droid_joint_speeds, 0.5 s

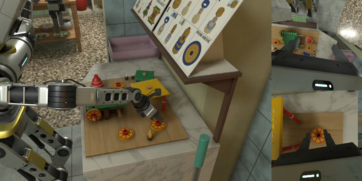R joints 99 23 -126 65 -84 29 25, 678 -146 77, 58 22 -79, 36 -93 0, 44. L joints 7 128 40 120 -33 102 -131, 234 249 385, 0 0 -100, 0 100 0, 110. Torso joints 390. Base. Camera 490 -916 775, 9 81 -58, 99 -12 -1

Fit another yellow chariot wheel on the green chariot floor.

[-0.13, -0.05, 0.00, -0.10, -0.03, -0.08, -0.01, 0.60, 0.00, 0.00, 0.00, 0.00, 0.00, 0.00, 0.00, 0.00, 0.000, 0.000, 0.000, 0.000]
